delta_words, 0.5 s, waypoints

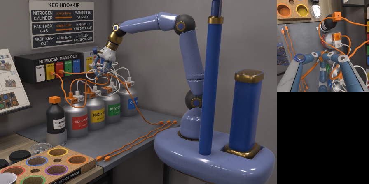R -191 353 1636, -42 91 2, -26 -13 96, 8, tips 0 -14 146, 4 3 141, -14 8 146. Base. Camera 702, 1 26 97, 100 -2 0

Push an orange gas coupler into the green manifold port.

R left 47 up 15 away 84 tipaway 10 cw 19 tipleft 16 close 7t499517491i498499499m517481486 B500500500
